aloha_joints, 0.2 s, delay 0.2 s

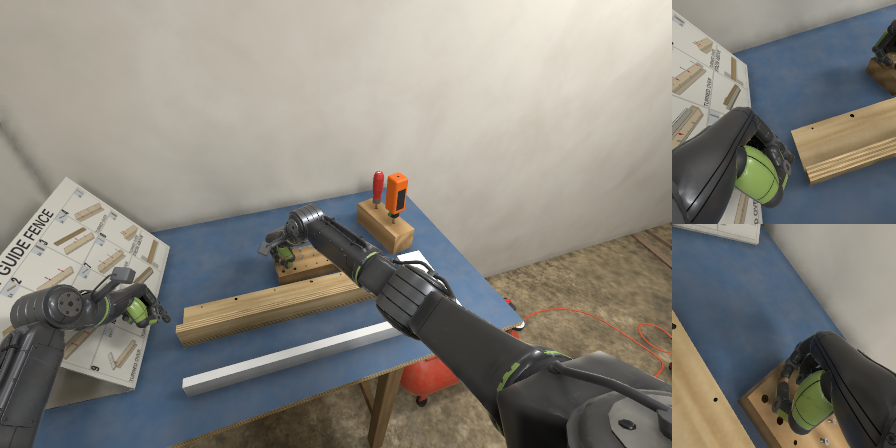R joints 56 13 -38 40 41 -50 -6, 694 -179 834, 0 0 -100, 95 30 0, 0, tips 18 36 106, 19 54 108, 6 43 66, -10 41 58, -21 40 53. L joints 43 14 -25 65 43 -68 18, 619 106 868, -17 -41 -90, -98 13 13, 0, tips 21 -44 80, 17 -47 124, 6 -44 75, -10 -40 66, -22 -38 59. Torso joints 467. Base. Camera 102 -39 1448, 69 -35 -63, -45 -89 0
[0.755, 0.240, -0.443, 1.140, 0.758, -1.180, 0.310, 0.00, 0.021, -0.044, 0.080, 0.017, -0.047, 0.124, 0.006, -0.044, 0.075, -0.010, -0.040, 0.066, -0.022, -0.038, 0.059, 0.975, 0.220, -0.669, 0.696, 0.716, -0.867, -0.105, 0.00, 0.018, 0.036, 0.106, 0.019, 0.054, 0.108, 0.006, 0.043, 0.066, -0.010, 0.041, 0.058, -0.021, 0.040, 0.053, 0.467, 0.000, 0.000, 0.000]

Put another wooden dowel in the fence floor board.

[0.755, 0.240, -0.443, 1.141, 0.758, -1.180, 0.310, 0.00, 0.022, -0.044, 0.080, 0.018, -0.048, 0.125, 0.006, -0.043, 0.075, -0.010, -0.040, 0.067, -0.022, -0.038, 0.060, 0.983, 0.251, -0.666, 0.797, 0.702, -0.951, -0.057, 0.01, 0.018, 0.039, 0.104, 0.019, 0.051, 0.106, 0.006, 0.044, 0.063, -0.011, 0.042, 0.056, -0.021, 0.041, 0.051, 0.467, 0.000, 0.000, 0.000]
